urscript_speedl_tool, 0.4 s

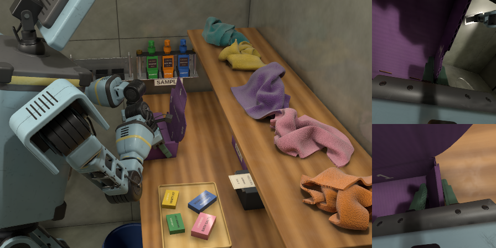R -64 915 1344, 48 87 12, 25 0 -97, 33. L -188 921 1456, 0 100 0, -97 0 -26, 4. Base. Camera 937, 0 51 86, 100 -1 0

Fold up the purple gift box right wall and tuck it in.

speedl(in_tool([0.011, 0.025, 0.011, -0.03, 0.03, -0.01]), a=5) # right
rq_move(205) # right
speedl(in_tool([0.000, 0.000, 0.000, 0.00, 0.00, 0.00]), a=5) # left
rq_move(255) # left
set_base([0.000, 0.001, 0.002])
